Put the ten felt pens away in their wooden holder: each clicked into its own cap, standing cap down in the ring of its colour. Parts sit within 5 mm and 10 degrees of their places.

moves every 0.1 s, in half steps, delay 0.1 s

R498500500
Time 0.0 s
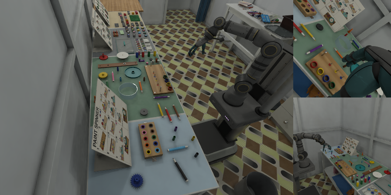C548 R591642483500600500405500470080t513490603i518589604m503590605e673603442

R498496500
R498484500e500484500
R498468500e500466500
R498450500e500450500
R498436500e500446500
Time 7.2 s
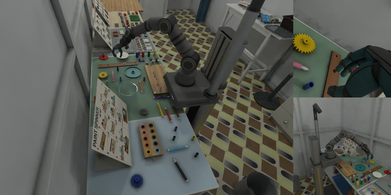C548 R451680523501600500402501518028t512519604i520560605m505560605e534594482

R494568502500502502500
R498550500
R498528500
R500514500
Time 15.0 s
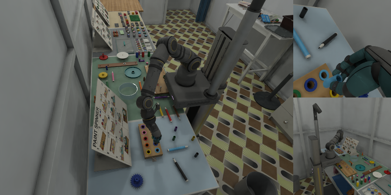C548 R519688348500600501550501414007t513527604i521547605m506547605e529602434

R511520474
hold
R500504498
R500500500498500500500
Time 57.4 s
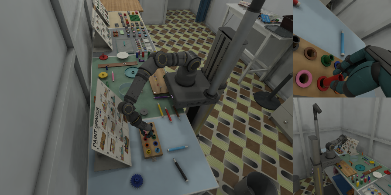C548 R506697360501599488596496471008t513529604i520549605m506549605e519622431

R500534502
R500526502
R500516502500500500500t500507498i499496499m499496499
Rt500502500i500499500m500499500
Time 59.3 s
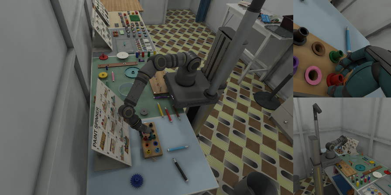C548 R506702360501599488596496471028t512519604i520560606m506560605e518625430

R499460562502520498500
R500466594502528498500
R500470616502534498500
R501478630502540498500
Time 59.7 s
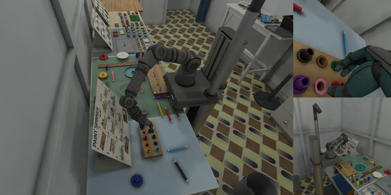C548 R506696370500599489591495460028t512519604i520560606m506560605e518616440

R501482636504542496500e532420603
R501488638504544496500
R499490640504542496500
R499492640504544496500
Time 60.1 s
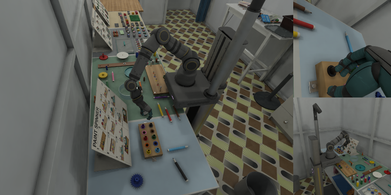C548 R506693393499600490579495438028t512519604i520560606m506560605e522602458

R499494640504542496500
R499496640504544496500
R501498640504542496500
R499498640504544496500
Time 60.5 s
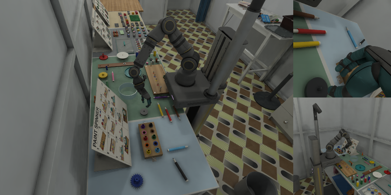C548 R506692416498600492560495420028t512519604i520560606m506560605e531593472

R499498638504542498500
R499498638504544498500
R501500638504542498500
R501500638504544496500
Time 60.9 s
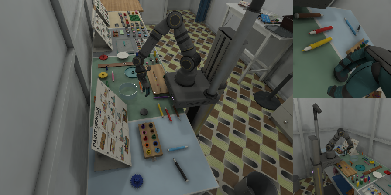C548 R506692440498600494538496408028t512519604i520560606m506560605e542588481

R499500638504544496500
R499500638504544496500
R499502638504542496500
R499502636504542498500
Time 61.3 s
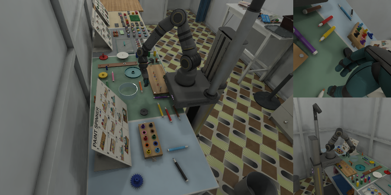C548 R506692463498600497513497401028t512519604i520560606m506560605e549586486

R499504632504540498500
R500504616504536498500
R500502596504530498500
R499502570504524498500
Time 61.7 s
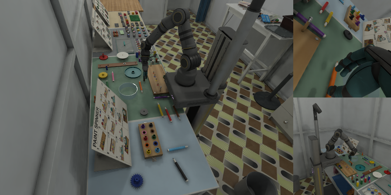C548 R506693484499600498491498400028t512519604i520560606m506560605e553587491

R499500552502518498500
R499502530
hold
hold
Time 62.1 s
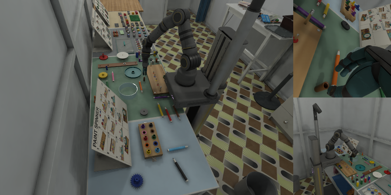C548 R506693493500600499481499402028t512519604i520560606m506560605e554589494

R498498500
hold
hold
R494522494
R490546492502500500500t500501500i500499500
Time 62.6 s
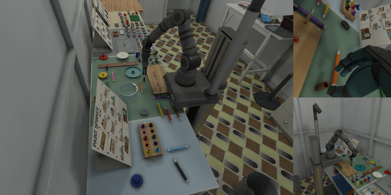C548 R506693493500600499481500402028t512519604i520560606m506560605e554589494

R490562492i500498500m500498500
R494558496t500504500i500496500m500497500
R498544498t500505500i500494500m500495500
R500532498t500505500i500494500m500495500
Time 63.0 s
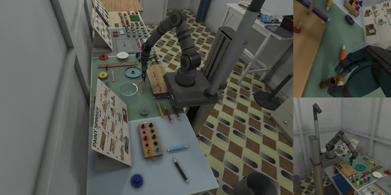C548 R505702492500600500481500402023t513521605i520557606m506558605e551593498

Rt500504500i500494500m500495500
Rt500504500i500494500m500495500
Rt500504500i500494500m500495500
R498500500t500505500i500493500m500495500
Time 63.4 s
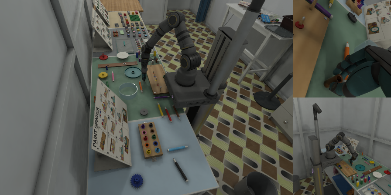C548 R505705492500600500481500402011t513526605i520550606m506551605e549595500

Rt500500499i500497500m500494500
Rt500505499i499497499m500498499
Rt501510497i498496498m499498498
Rt501513497m499498498
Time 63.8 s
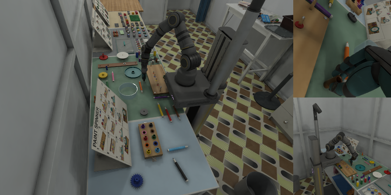C548 R505705492500600500481500402009t512526605i520547606m506549606e549595500

R500492500t501509497
R500476498i499496498m500496498
R502456486500496500500i499495498
R503438468500492500500
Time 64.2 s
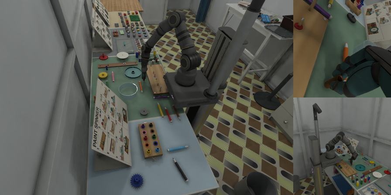C548 R505703492500600500481500402007t512528604i520547606m505550605e550595500

R505432438500484500500
R508436406500476500500
R510448382498470500500t501510497i499495498m500496498
R513460368498468500500m500495498
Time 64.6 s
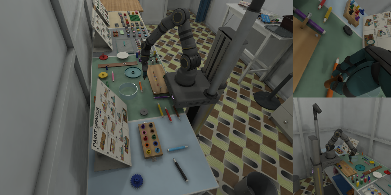C548 R506693481500600501490501400007t512528604i520547606m505549605e553587491

R513468362498466500500
R515476360500464500500
R515482360500464500500t502510497
R515486360498464498500
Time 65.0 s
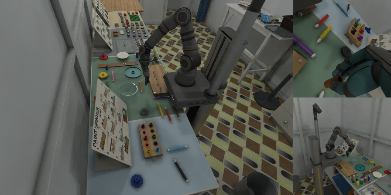C548 R508687458499600501510501401007t512528604i520546605m505549605e554582481

R513488358498466498500
R513490358498466498500
R513492358498464500500
R515494358498464500500
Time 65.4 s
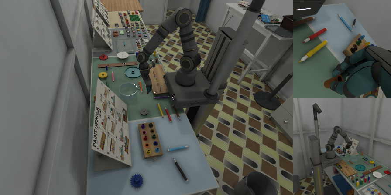C548 R511685434500600501530501405007t512528604i520547605m505549605e551581474

R513496358498464500500
R515500358498466500500
R513502358498466500500
R513504360498466500500
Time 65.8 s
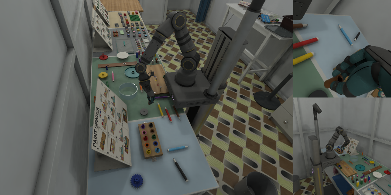C548 R513685410500600501550500413007t512528604i520547605m505549605e542584469

R513506360498464502500
R513508362498466502500
R513512372498468502500
R510514392498474500500
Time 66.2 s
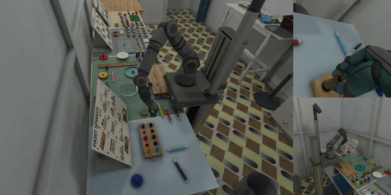C548 R516686387500600500566500425007t512528604i520547605m505549605e531591458

R508518418498480500500
R505522446500486500500
R503520468
hold
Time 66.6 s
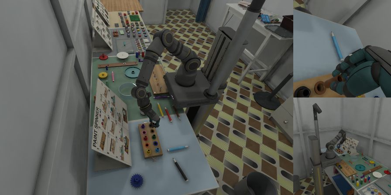C548 R517689373500600500575500434007t512528604i520547605m505549605e525600447

hold
R498500502498500500500
hold
hold
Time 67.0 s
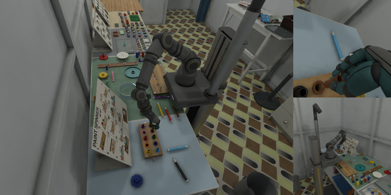C548 R517691371500600500575500434007t512528604i520547605m505549605e525601445

R500520502498500498500
R500538504
R498550504498500496500
R498544504
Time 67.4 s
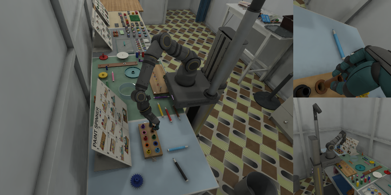C548 R517694372501600499575499434007t512528604i520547605m505549605e523603445

R498538502
R500534502
R500526502
R500516502t502508498i499496499m500496498
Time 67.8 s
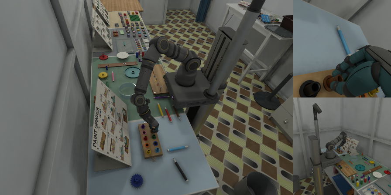C548 R517701372502600499575498434007t512528604i520547605m505549605e520608444

Rt501503499i500499499m500499499
R498502500t500499500i500501500m500501500
Rt500499500i500501500m500501500
Rt500498500i500502500m500502500
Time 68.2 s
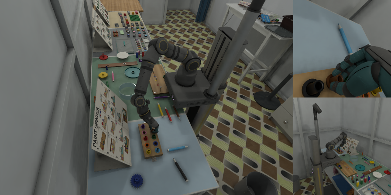C548 R517703372502600499575498434010t512527604i521548605m506550605e520609444

R500500502t500498500i500503500m500503500
Rt500494500i500508500m500506500
Rt500493500i500511500m500508500
Rt500495500
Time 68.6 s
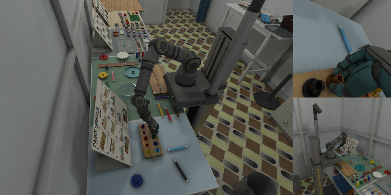C548 R517703372502600499575498434018t512523604i521553605m506555605e520609444

hold
Ri499501500
hold
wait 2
R498482504
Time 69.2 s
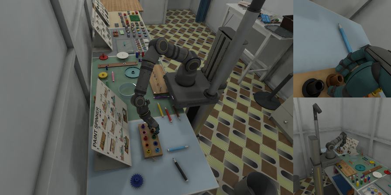C548 R517703372502600499575498434028t512519604i520559605m506560605e520609444

R496466508500502500500
R486448524500508502500
R475442545502518502500
R457442575502530504500e535436559
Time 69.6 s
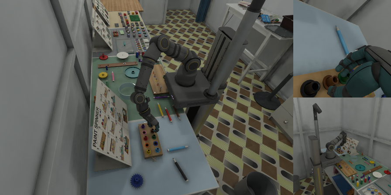C548 R516697374501600499574498433028t512519604i520559605m506560605e521606446

R444450597502540504500
R434462613502546506500
R430472619502548506500
R430478619502548506500
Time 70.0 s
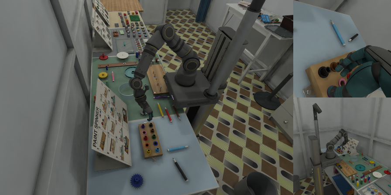C548 R507689389498600500557501418028t512519604i520559605m506560605e527596457

R428484619502548506500
R430486619504548506500
R428490621504548506500
R430492619504548506500
